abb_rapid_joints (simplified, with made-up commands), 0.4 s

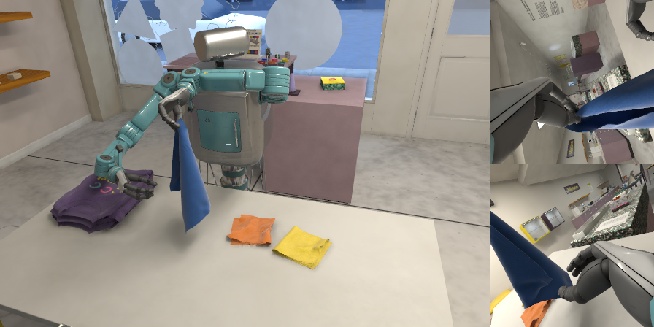R joints 59 25 -43 64 118 -52 7, 609 -55 980, -31 92 -25, 95 32 0, 32, tips 15 23 124, 21 71 125, 4 71 125. L joints 123 19 -94 103 38 -87 26, 605 76 1217, 66 59 -46, -72 67 -19, 0, tips 13 -43 125, 22 -48 125, 4 -48 126. Torso joints 277. Base. Camera 1458 607 1618, -82 -31 -48, -33 94 -4
T_ROB_R: MoveAbsJ [58.8,25.4,-42.8,63.8,117.7,-51.7,6.8], v10, fine, tool0;
T_ROB_R: g_MoveTo 32.3;
T_ROB_R: Set_thumb [14.9,23.3,124.2];
T_ROB_R: Set_index [20.9,70.6,125.2];
T_ROB_R: Set_middle [3.8,70.6,125.4];
T_ROB_L: MoveAbsJ [122.8,18.9,-93.9,103.1,37.7,-87.3,26.5], v10, fine, tool0;
T_ROB_L: g_MoveTo 0.0;
T_ROB_L: Set_thumb [13.1,-42.6,124.6];
T_ROB_L: Set_index [21.7,-48.3,125.0];
T_ROB_L: Set_middle [3.9,-48.2,126.0];
Set_torso [277.0];
Set_base [0.0,0.0,0.0];

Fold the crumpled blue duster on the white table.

T_ROB_R: MoveAbsJ [62.7,21.1,-42.6,54.6,119.1,-58.8,1.8], v100, fine, tool0;
T_ROB_R: g_MoveTo 32.6;
T_ROB_R: Set_thumb [15.1,23.0,124.2];
T_ROB_R: Set_index [20.9,70.7,125.1];
T_ROB_R: Set_middle [3.9,69.9,125.3];
T_ROB_L: MoveAbsJ [121.6,24.7,-92.7,106.6,37.1,-77.6,21.9], v60, fine, tool0;
T_ROB_L: Set_thumb [19.3,-78.6,105.6];
T_ROB_L: Set_index [17.8,-25.9,113.1];
T_ROB_L: Set_middle [5.3,-34.7,118.2];
Set_base [0.1,0.2,0.0];
